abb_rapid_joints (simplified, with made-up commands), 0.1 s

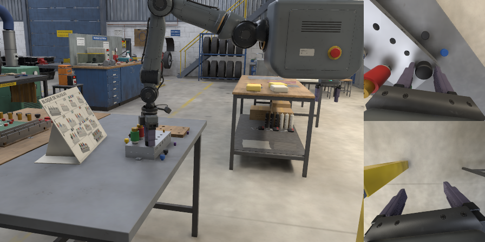R joints 102 44 -115 93 -73 8 139, 518 -289 205, 0 0 -100, 0 100 0, 94. L joints 3 114 -87 111 -5 3 -155, 64 620 73, 0 0 -100, -92 -40 0, 49. Torso joints 526. Base. Camera -1269 420 485, 97 5 -23, 5 -100 2
T_ROB_R: MoveAbsJ [101.9,43.6,-114.9,93.5,-72.9,7.5,139.2], v10, fine, tool0;
T_ROB_R: g_MoveTo 94.0;
T_ROB_L: MoveAbsJ [2.7,114.2,-87.0,110.9,-5.4,3.3,-155.4], v10, fine, tool0;
T_ROB_L: g_MoveTo 49.0;
Set_torso [526.0];
Set_base [0.0,0.0,0.0];

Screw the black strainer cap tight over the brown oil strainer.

T_ROB_L: MoveAbsJ [2.7,114.3,-87.0,110.9,-5.3,3.3,-155.7], v10, fine, tool0;
T_ROB_L: g_MoveTo 50.5;
Set_base [-0.1,0.0,0.0];
